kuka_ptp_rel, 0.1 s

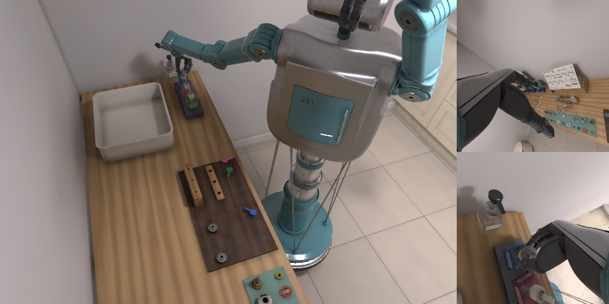R joints -25 44 95 44 -2 -93 95, -153 -754 129, 19 -3 -98, -97 16 -19, 27, tips 15 25 124, 24 67 125, 6 68 125. L joints 153 -8 -61 19 68 -110 27, 415 60 867, 19 0 -98, -98 0 -19, 96, tips 15 12 123, 21 -106 124, 4 -106 125. Torso joints 435. Base. Camera 1007 134 1133, -59 -31 -75, -47 88 0

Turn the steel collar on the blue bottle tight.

R: GRIP(12.1)
R: SET_thumb({thumb_x -0.6, thumb_y -7.2, thumb_z 2.0})
R: SET_index({index_x 0.6, index_y 3.7, index_z 0.8})
R: SET_middle({middle_x 0.1, middle_y 3.8, middle_z 1.3})
L: PTP_REL {A1 0.02, A2 -0.06, A3 -0.01, A4 -0.14, A5 -0.01, A6 0.04, A7 -0.07}
